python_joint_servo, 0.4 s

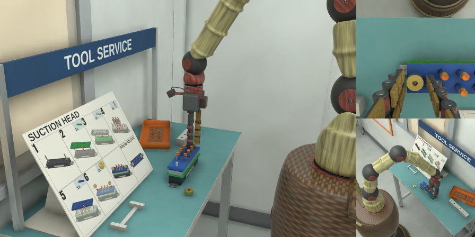R joints 15 13 38 95 0 34 155, 531 -135 88, -1 0 -100, -17 99 0, 35. Torso joints 251. Base. Camera 45 985 605, 41 -85 -34, -90 -44 3
arm.servo_j([0.265, 0.231, 0.663, 1.655, -0.002, 0.595, 2.711])
arm.gripper.move(0.035)
torso.move(0.251)
base.move(0.000, 0.000, 0.000)

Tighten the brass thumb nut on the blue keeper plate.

arm.servo_j([0.266, 0.229, 0.665, 1.657, 0.001, 0.592, 1.740])
